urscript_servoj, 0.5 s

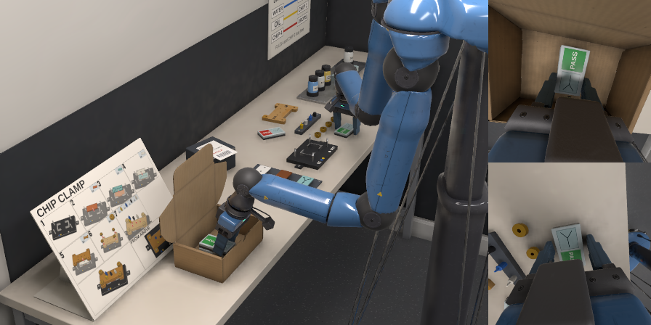R joints 77 12 82 -7 -87 43, 156 -671 16, -9 -15 -98, -86 51 0, 64. L joints -14 1 98 3 -80 -10, 499 97 35, 30 -13 -95, -40 -92 0, 49. Torso joints 830. Base. Camera 280 1666 1160, 9 -87 -48, -99 -10 -1
servoj([1.3478, 0.2131, 1.4369, -0.1202, -1.5206, 0.7555]) # right
rq_move(80) # right
servoj([-0.2480, 0.0178, 1.7108, 0.0530, -1.4002, -0.1668]) # left
rq_move(121) # left
set_torso([0.830])
set_base([0.000, 0.000, 0.0000])

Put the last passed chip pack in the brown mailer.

rq_move(132) # right
servoj([-0.2466, 0.0220, 1.7094, 0.0557, -1.4094, -0.1673]) # left
rq_move(59) # left
set_base([0.000, 0.000, 0.0001])
